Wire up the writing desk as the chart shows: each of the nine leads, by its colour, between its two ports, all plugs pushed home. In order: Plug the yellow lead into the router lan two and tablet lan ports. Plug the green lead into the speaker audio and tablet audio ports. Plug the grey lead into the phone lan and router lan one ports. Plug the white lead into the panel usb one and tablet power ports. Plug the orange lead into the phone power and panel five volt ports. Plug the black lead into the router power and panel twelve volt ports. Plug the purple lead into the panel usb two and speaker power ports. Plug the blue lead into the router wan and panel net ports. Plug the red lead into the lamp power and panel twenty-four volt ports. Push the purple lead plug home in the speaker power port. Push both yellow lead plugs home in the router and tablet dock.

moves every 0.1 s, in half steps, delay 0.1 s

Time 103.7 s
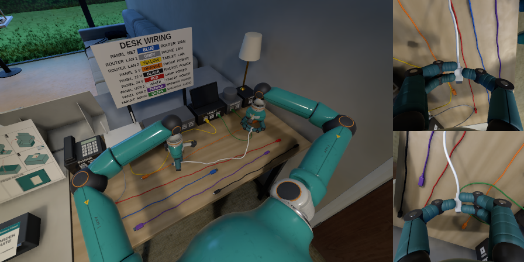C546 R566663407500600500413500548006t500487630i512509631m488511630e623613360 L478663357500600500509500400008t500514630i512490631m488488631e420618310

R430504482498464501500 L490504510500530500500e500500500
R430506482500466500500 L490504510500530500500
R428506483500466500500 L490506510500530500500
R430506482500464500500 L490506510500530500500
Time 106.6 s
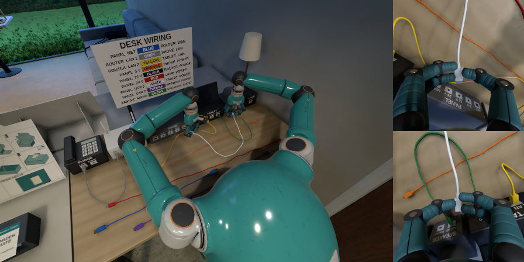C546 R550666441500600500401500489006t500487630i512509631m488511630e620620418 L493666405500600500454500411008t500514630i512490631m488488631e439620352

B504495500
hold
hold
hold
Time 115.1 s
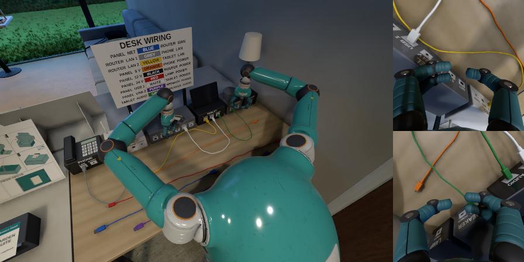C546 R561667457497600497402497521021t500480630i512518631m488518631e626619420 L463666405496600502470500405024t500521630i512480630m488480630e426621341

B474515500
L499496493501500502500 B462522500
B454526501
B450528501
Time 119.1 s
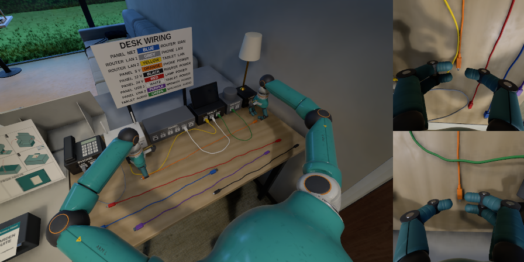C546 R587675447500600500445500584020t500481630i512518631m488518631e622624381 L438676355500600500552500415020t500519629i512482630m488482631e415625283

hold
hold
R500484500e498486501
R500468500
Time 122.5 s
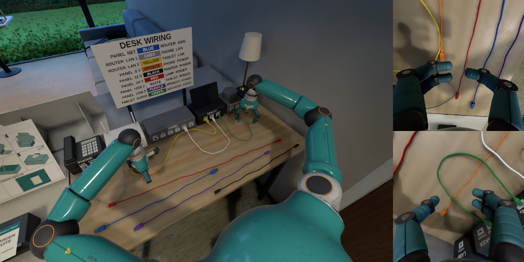C546 R565666430500600500406500533059t500456645i512532647m488532647e620621382 L444667344500600500552500415020t500519629i512482630m488482631e413620277

Rt500512500i500493500m500493500 L500502500
Rt500512500i500495500m500495500
Rt500512500i500496500m500496500
Ri500499500m500499500
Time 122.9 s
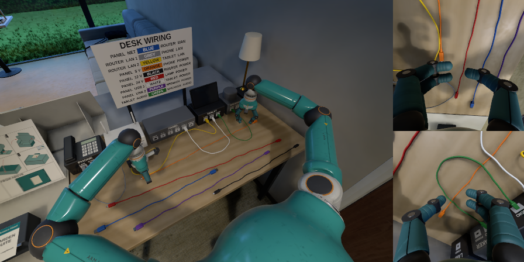C546 R564666430500600500405500531036t500469646i512521647m488522647e620621382 L444666344500600500552500415020t500519629i512482630m488482631e413620277

Rt500507498i500492498m500492498
Rt500503500i500499500m500499500
Rt500506498i500495498m500495498 B501500500
Rt500501501i500502501m500502501 B510500500
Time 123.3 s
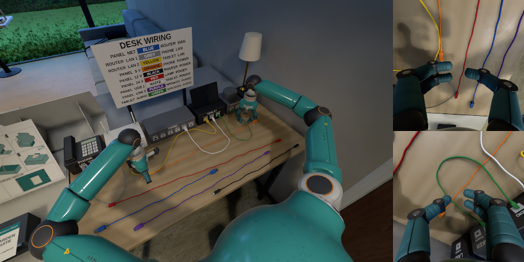C546 R564666430500600500405500531021t500478645i512516646m488517646e620621382 L444666344500600500552500415020t500519629i512482630m488482631e413620277

Rt500504499i500498499m500497499 B525500500
Rt500509497i500493498m500492498 B539501500
Rt500500501i500502501m500502501 B547501501
B546501501
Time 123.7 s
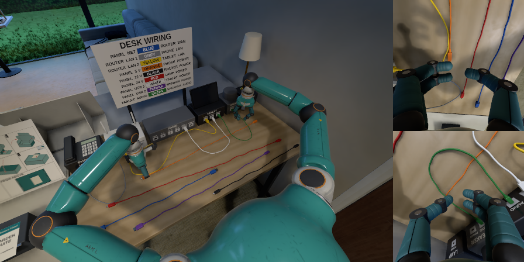C546 R560666437500600500405500531015t500483644i512515645m488515645e615621390 L440666352500600500552501415020t500519629i512482630m488482631e408620285

B538500500
B522500500
Ri500501500m500501500
hold
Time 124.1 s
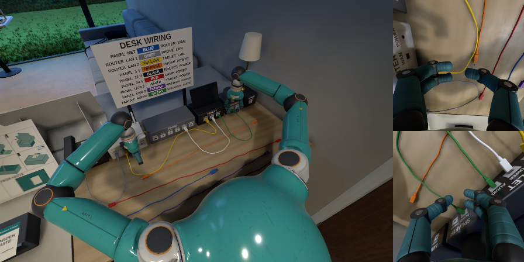C546 R550667453500600499405500531020t500481646i512518647m488518647e606621404 L431667367500600500552500415020t500519629i512482630m488482631e399620299

hold
hold
hold
hold
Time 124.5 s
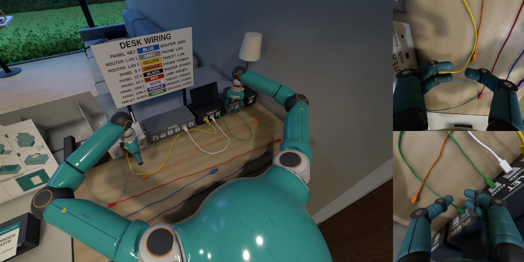C546 R551666451500600500405500531020t500481646i512518647m488518647e607621404 L431666365500600500552500415020t500519629i512482630m488482631e400620298

hold
hold
hold
R485500497500488500500e489512506 L502504496e498512501
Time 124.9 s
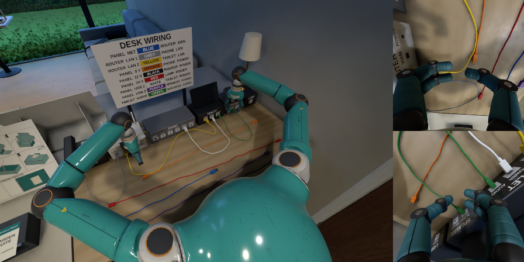C546 R551666451500600500405500531020t500481646i512518647m488518647e607621404 L431666365500600500552500415020t500519629i512482630m488482631e400620298

R469498493500478500500 L505508491
R457498491500470500500 L509514485
R453494491500466500500 L510512484
R451500490500466500500 L514522479
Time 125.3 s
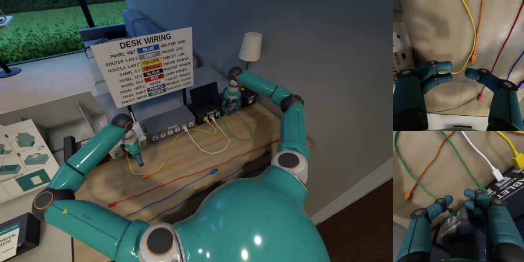C546 R545666450500600500402500518020t500481646i512518647m488518647e603623405 L432668364500600500552500415020t500519629i512482630m488482631e399622297

R453498491500466500500 L514524476
R453498491500466500500 L516522478
R451498490500466500500 L514520479
R453498489500466500500 L511518481
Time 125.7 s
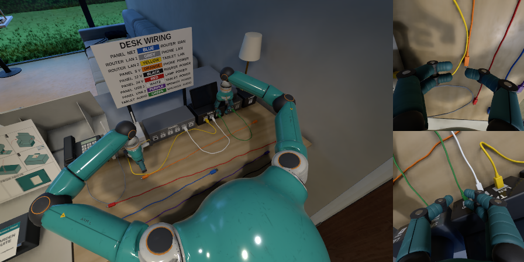C546 R535666448500600500400500491020t500481646i512518647m488518647e595624408 L435673359500600500552500415020t500519629i512482630m488482631e398624294

R454498490500468500500 L509514485
R461500492500474500500 L509512488
R468500495500484500500 L505510491
R482500496501492502500
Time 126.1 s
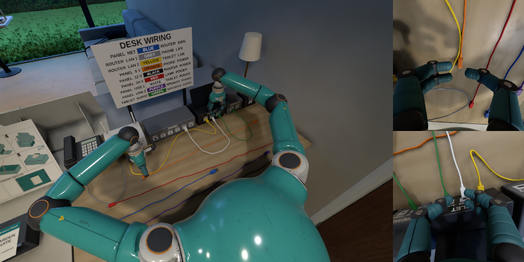C546 R525665446500600500405500469020t500481646i512518647m488518647e587624409 L438676356500600500552500415020t500519629i512482630m488482631e397625292

hold
R500500500500500500500
R500500500
R500504500 L500500500
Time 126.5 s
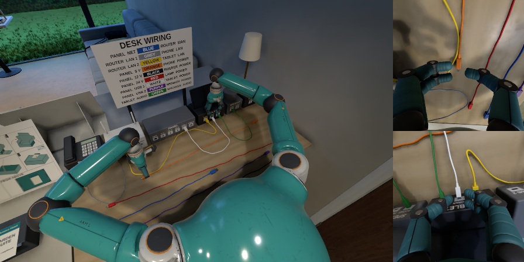C546 R523665446500600500406500465020t500481646i512518647m488518647e586624409 L438677355500600500552500415020t500519629i512482630m488482631e397625292

R501518502500494500500
R501534502500488500500
R503544500500488500500e506512501
R502546499500490500500
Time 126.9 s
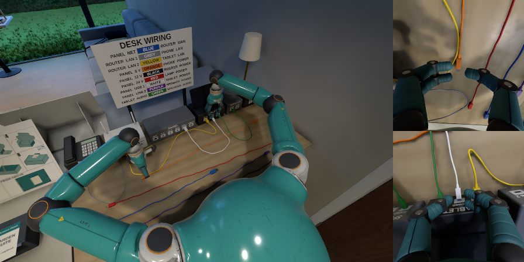C546 R523669446500600500408500461020t500481646i512518647m488518647e586626410 L438676355500600500552500415020t500519629i512482630m488482631e397625292

R500538500
R500528500
R500512500
hold
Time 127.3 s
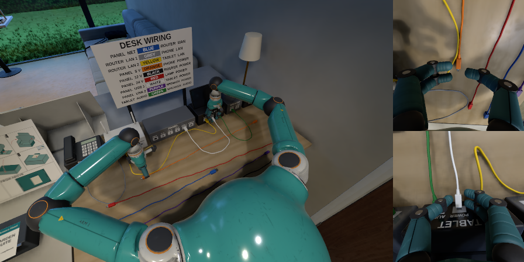C546 R523677446500600500410500457020t500481646i512518647m488518647e587629409 L438677355500600500552500415020t500519629i512482630m488482631e397624292

hold
Rt500505500i500495500m500496500
hold
Rt500505500i500495500m500495500
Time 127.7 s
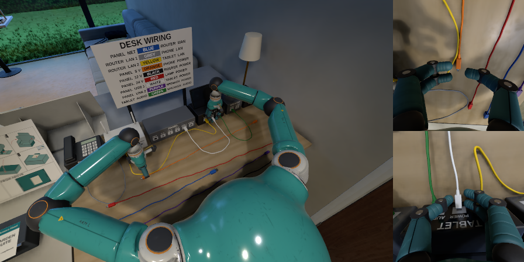C546 R523677446500600500410500457017t500483646i512517647m488517646e587629409 L438676355500600500552500415020t500519629i512482630m488482631e397624292

Rt500505500i500495500m500495500
Rt500505500i500495500m500496500
Rt500500499i500495500m500501500
Rt500506497i500496498m500496498
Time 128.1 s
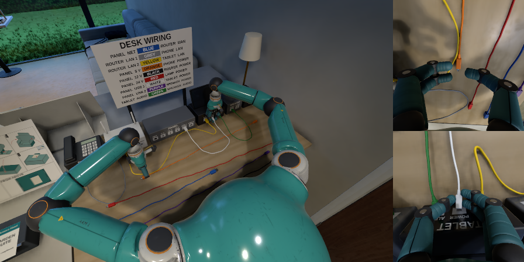C546 R523678446500600500410500457009t500487646i512512647m488513647e587629409 L438676355500600500552500415020t500519629i512482630m488482631e397624292

Rt500517491i500488494m500487494
Rt500527485i500482490m500479490
Rt500521490i500485493m500483493
Rt500520490m500481492
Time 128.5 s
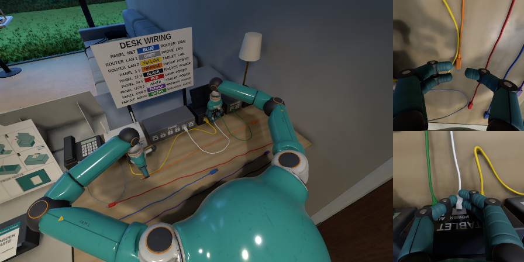C546 R523678446500600500410500457004t500490644i512508645m488513646e587629409 L438676355500600500552500415020t500519629i512482630m488482631e397624292

Rm500480491
Rt500522488i500486493m500479490
Rt500524486i500483492m500476488
Rt500526485i500482491m500475488
Rm500475487
R500500500
R502500496
R504500492
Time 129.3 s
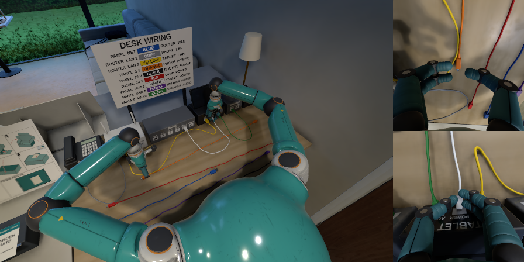C546 R523678446500600500410500457003t500490644i512508645m488513646e587629409 L438676355500600500552500415020t500519629i512482630m488482631e397624292

R507500487
R507500487
R504500492t500524486i500481490m500473486
R502500496
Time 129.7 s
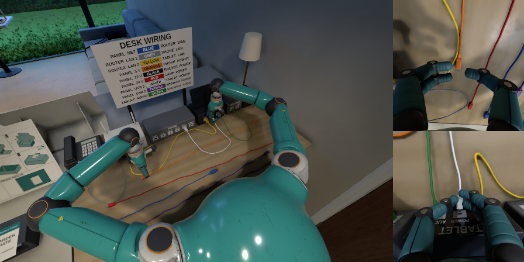C546 R524678444500600500410500457002t500492644i512508646m488513647e590629409 L438676355500600500552500415020t500519629i512482630m488482631e397624292

hold
hold
hold
R500500503495494507500
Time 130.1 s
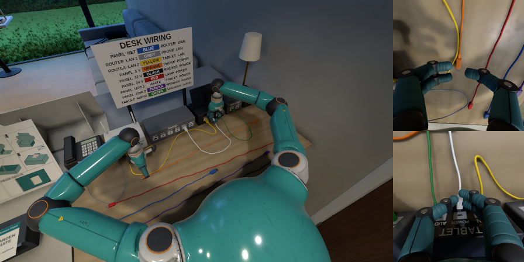C546 R525678443500600500410500457002t500492644i512508646m488513647e590629409 L438676355500600500552500415020t500519629i512482630m488482631e397624292

R502502506491488512500
R505502506491486512500
R505502506491486512500
hold
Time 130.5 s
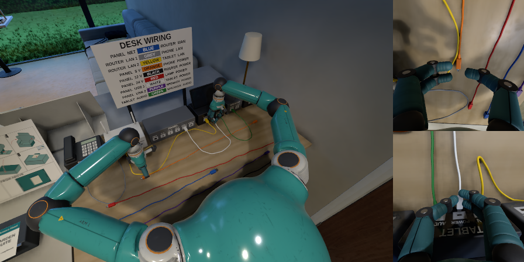C546 R525678444493600494414491450002t500492644i512508646m488513647e592630409 L438676355500600500552500415020t500519629i512482630m488482631e397624292

R501500502497498502500
Rt500523487m500472485
hold
R498500501
R497502505498496497500
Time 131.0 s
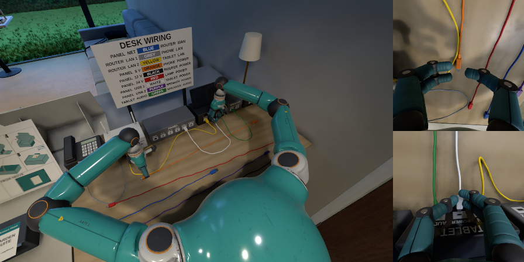C546 R525678444491599492415488448002t500492644i512508646m488513647e592631409 L438677355500600500552500415020t500519629i512482630m488482631e397624292

R496500508493494495500
R495500509495494497500
R493500511
R494500512
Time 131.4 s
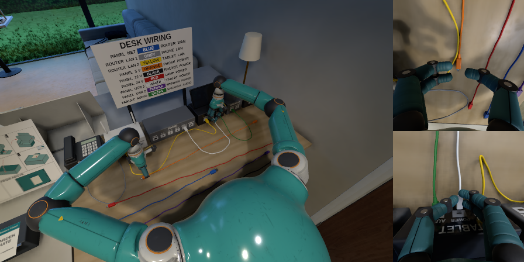C546 R524678446493599489417488446002t500492644i512508646m488513647e588631409 L438677355500600500552500415020t500519629i512482630m488482631e397624292

R493500513
hold
Ri500482491m500471484
R495498509
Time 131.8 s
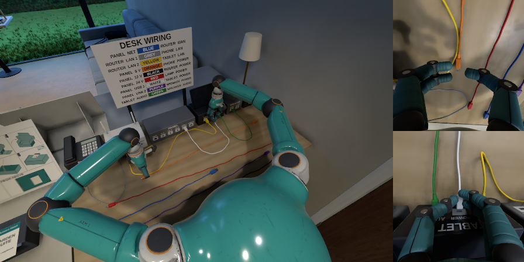C546 R524678447494599488417488445002t500491644i512508645m488513647e586631410 L438676355500600500552500415020t500519629i512482630m488482631e397624292

hold
hold
R498498501
R502498496
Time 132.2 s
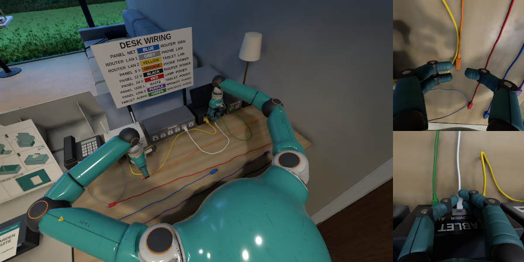C546 R524678447494599488417488445002t500491644i512508646m488513647e586631410 L438676355500600500552500415020t500519629i512482630m488482631e397624292

R505498491
R506498488
R505498491
Rt500520489i500489494m500470483
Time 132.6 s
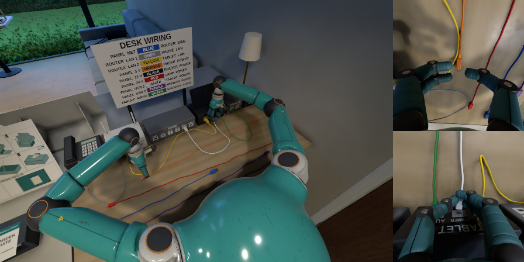C546 R525678445494599489417488445000t500493643i512500642m488513647e589631409 L438677355500600500552500415020t500519629i512482630m488482631e397624292

hold
hold
R498502501499494496500
R497504502499488488500
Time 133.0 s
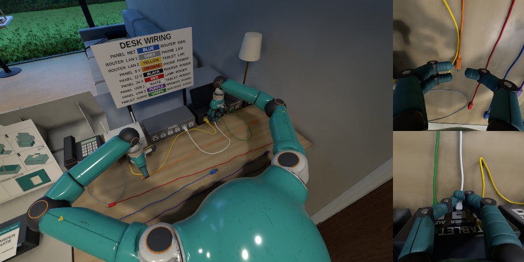C546 R525678445494599489417489445000t500492644i512499642m488513647e589631409 L438677355500600500552500415020t500519629i512482630m488482631e397624292

R497504502499486486500
R497504502500486487500
R498502501499490493500
hold
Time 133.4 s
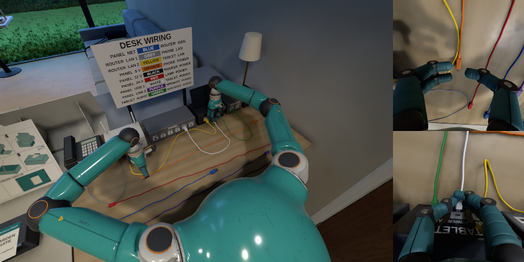C546 R525679445504599488422496437000t500492644i512499642m488513647e583631410 L438677355500600500552500415020t500519629i512482630m488482631e397624292

hold
hold
R497500502498500497500
R494500505496500495500
R492500509
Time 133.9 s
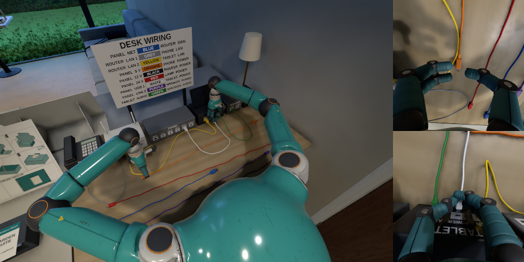C546 R525679445506599487423496436000t500492644i512499642m488513647e581631410 L438676355500600500552500415020t500519629i512482630m488482631e397624292

R491500512m500470482
R491500512502500499500
R490500516
R488500517
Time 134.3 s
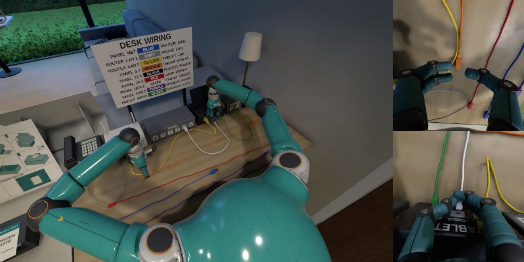C546 R524679446508599485423496436000t500492644i512499642m488513647e578631410 L438676355500600500552500415020t500519629i512482630m488482631e397624292

Rt500524485m500475488
hold
hold
R492498509
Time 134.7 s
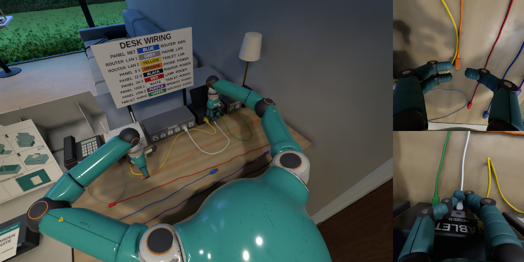C546 R524679447509599485423497436000t500493643i512499643m488514647e577631410 L438676355500600500552500415020t500519629i512482630m488482631e397624292

R496498501
R496500495
R499500493
R501500492
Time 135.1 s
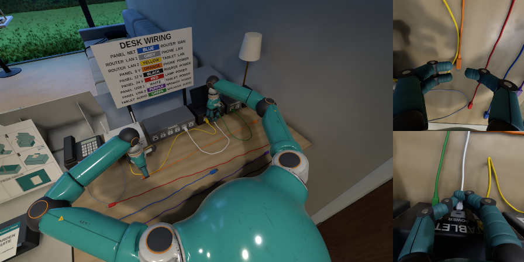C546 R524679446508599486423497437000t500493643i512499643m488514647e579631410 L438676355500600500552500415020t500519629i512482630m488482631e397624292

hold
hold
hold
R497500502492502499500
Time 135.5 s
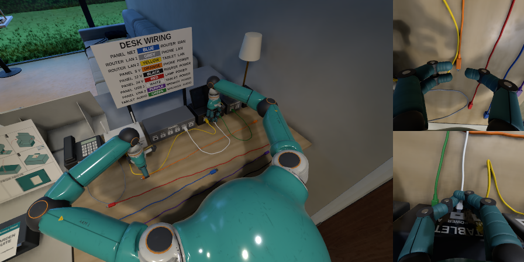C546 R525679445507599486423497437000t500493643i512499642m488514647e580631410 L438676355500600500552500415020t500519629i512482630m488482631e397624292

R495498507485502497500
R495498509
R493500511
R493500513
